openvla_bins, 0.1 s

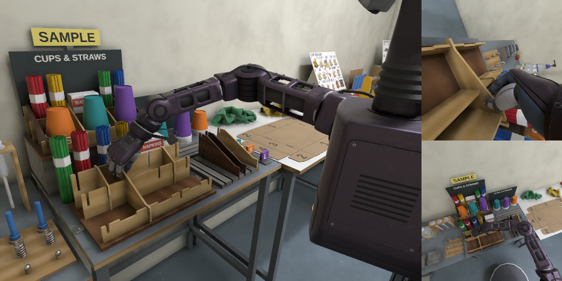R -240 88 724, -34 72 61, -54 38 -75, 2, tips 13 30 105, 18 47 106, 3 43 105, -11 40 103, -24 40 91. Base. Camera 452, 5 -92 -39

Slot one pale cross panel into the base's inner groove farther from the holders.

128 126 127 128 128 128 28 128 126 128 128 130 128 128 130 128 129 129 128 127 130 128 128 128 128
